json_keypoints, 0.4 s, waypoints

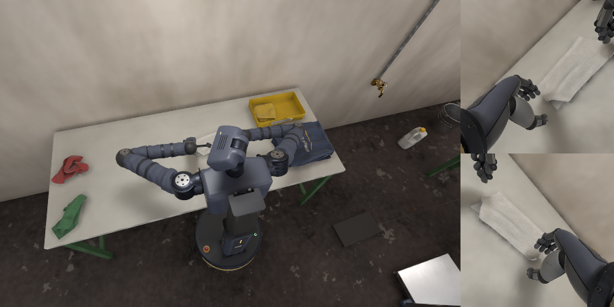R 409 -101 881, 1 0 -100, 95 31 1, 46, tips 15 16 124, 21 77 125, 4 77 125, -12 78 122, -27 80 109. L 405 132 898, 1 0 -100, -99 11 -1, 46, tips 15 -16 124, 21 -77 125, 4 -78 125, -13 -78 122, -28 -80 109. Base. Camera -368 184 2170, 47 -18 -87, -28 -96 5
{"right": {"points": [408.7, -101.3, 1001.2, 377.9, -111.1, 881.0, 440.9, -90.7, 881.4], "thumb": [14.7, 16.1, 124.4], "index": [20.9, 77.5, 125.3], "middle": [3.7, 77.2, 125.3], "ring": [-12.5, 77.9, 121.6], "little": [-27.2, 79.7, 109.4]}, "left": {"points": [403.5, 132.9, 1018.3, 372.2, 136.1, 897.9, 437.9, 128.8, 898.8], "thumb": [15.0, -16.3, 124.4], "index": [21.1, -77.4, 125.3], "middle": [3.9, -77.5, 125.2], "ring": [-12.7, -78.0, 121.6], "little": [-27.6, -79.6, 109.3]}, "base": [0.0, 0.0, 0.000]}

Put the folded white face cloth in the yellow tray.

{"right": {"points": [426.8, -91.1, 1013.8, 400.4, -109.9, 893.2, 458.0, -71.0, 894.6], "thumb": [14.7, 13.9, 124.4], "index": [20.9, 79.2, 125.3], "middle": [3.7, 79.2, 125.3], "ring": [-12.5, 80.4, 121.6], "little": [-27.1, 80.9, 109.4]}, "left": {"points": [440.1, 238.0, 1064.7, 411.6, 233.8, 943.2, 479.7, 245.6, 946.5], "thumb": [15.0, -14.3, 124.4], "index": [21.1, -79.1, 125.3], "middle": [3.9, -78.7, 125.2], "ring": [-12.7, -79.5, 121.6], "little": [-27.6, -81.6, 109.3]}, "base": [0.1, 0.0, 0.000]}
